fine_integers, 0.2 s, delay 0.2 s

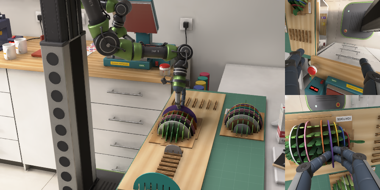R 459 -43 119, 0 12 -99, 0 99 12, 2, tips 0 -10 145, 12 9 147, -12 9 146. L 110 222 260, 31 0 -95, -95 0 -31, 126, tips 0 75 145, 12 -74 147, -12 -74 147. Base. Camera 768 -1591 859, -27 87 -40, 96 29 -2
45923,-4337,11932,38,31333,1938,171,0,-977,14480,1152,906,14675,-1152,902,14647,10987,22228,25977,-20531,20525,-3239,12610,0,7517,14544,1151,-7407,14654,-1152,-7406,14654,0,0,0

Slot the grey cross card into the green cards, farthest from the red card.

46083,-6142,15204,40,31382,1825,1020,0,-1412,14516,1152,1379,14652,-1152,1367,14618,10980,22217,25982,-20529,20522,-3250,12610,0,7519,14542,1151,-7410,14652,-1152,-7410,14652,0,-5,-2
